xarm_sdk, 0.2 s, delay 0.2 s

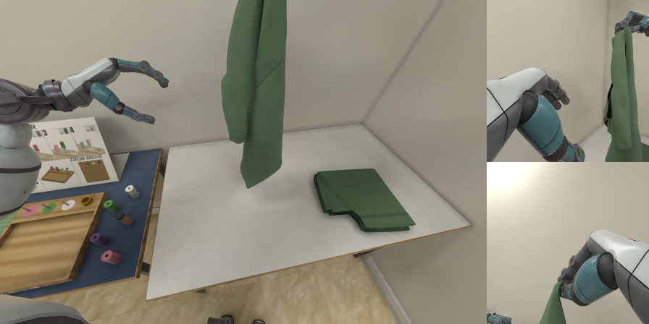R 627 -10 723, 15 81 -57, 71 32 63, 0, tips 21 45 154, 33 62 155, 5 60 153. L 569 285 445, 21 -79 -58, -79 21 -58, 86, tips 21 -5 153, 30 -111 154, 6 -111 155. Base. Camera 193 8 660, 65 7 -76, 11 -99 0
right.set_servo_cartesian([627.1, -10.2, 723.3, 132.1, -31.7, 144.5])
right.set_gripper_position(0)
right.move_thumb(21.1, 45.3, 154.1)
right.move_index(33.2, 62.4, 155.0)
right.move_middle(5.2, 60.1, 152.7)
left.set_servo_cartesian([568.7, 285.0, 444.6, -134.8, -35.1, -135.1])
left.set_gripper_position(611)
left.move_thumb(21.2, -4.9, 153.4)
left.move_index(29.8, -110.8, 154.4)
left.move_middle(6.1, -110.9, 154.7)
base.move(0.0, 0.0, 0.0)

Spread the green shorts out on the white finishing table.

right.set_servo_cartesian([623.7, -12.3, 723.8, 132.1, -31.6, 147.3])
right.set_gripper_position(4)
right.move_thumb(24.5, 75.1, 142.5)
right.move_index(28.1, 42.7, 146.5)
right.move_middle(6.1, 54.6, 149.7)
left.set_servo_cartesian([574.3, 279.7, 442.0, -136.3, -37.8, -134.8])
left.move_thumb(21.3, -5.0, 153.4)
left.move_index(29.8, -110.9, 154.4)
left.move_middle(5.7, -111.6, 154.7)
